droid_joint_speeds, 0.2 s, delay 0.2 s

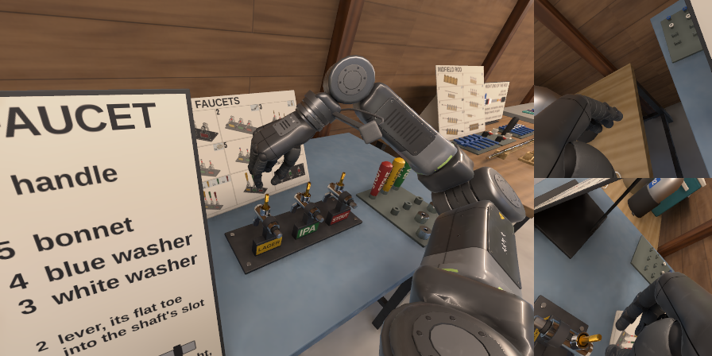R joints 79 88 -39 114 120 -83 -41, 373 -343 181, 20 -5 -98, 33 94 2, 8, tips 15 31 125, 15 63 126, 7 43 74, -10 40 66, -22 39 59. L joints 112 69 -49 132 97 -109 61, 339 268 237, 0 0 -100, -100 0 0, 96, tips 15 12 123, 21 -106 124, 4 -106 125, -13 -107 122, -28 -104 102. Torso joints 199. Base. Head -45 29. Camera 126 -64 442, 55 -61 -56, -70 -71 10

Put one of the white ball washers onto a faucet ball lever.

[0.83, -0.98, -0.47, -1.15, -0.39, -0.89, -0.38, 0.87, 0.000, 0.000, 0.000, 0.000, 0.000, 0.000, 0.000, 0.000, 0.000, 0.000, 0.000, 0.000, 0.000, 0.000, 0.000, -0.03, 0.02, 0.00, 0.02, -0.01, 0.02, 0.00, 0.00, 0.000, 0.000, 0.000, 0.000, 0.000, 0.000, 0.000, 0.000, 0.000, 0.000, 0.000, 0.000, 0.000, 0.000, 0.000, 0.008, 0.000, 0.000, 0.00, 0.00, 0.00]
